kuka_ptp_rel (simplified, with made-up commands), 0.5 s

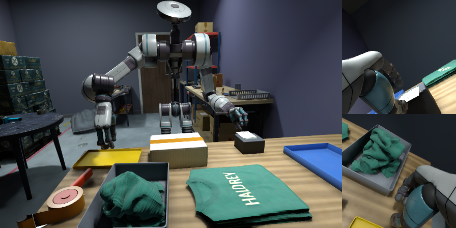R joints 45 48 -33 95 46 -81 35, 706 -366 161, -21 9 -97, 96 -14 -22, 30, tips 21 33 153, 30 83 154, 6 83 155. L joints -28 16 11 125 -24 -2 43, 455 336 107, 79 1 -61, -61 -1 -79, 34, tips 21 -30 153, 30 -85 154, 6 -85 155. Torso joints 561. Base. Camera 1473 -172 473, -96 8 -26, 9 100 -3

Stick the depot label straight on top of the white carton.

R: PTP_REL {A1 0.47, A2 1.14, A3 0.18, A4 0.95, A5 11.95, A6 1.58, A7 -19.31}
R: GRIP(30.0)
L: GRIP(34.5)
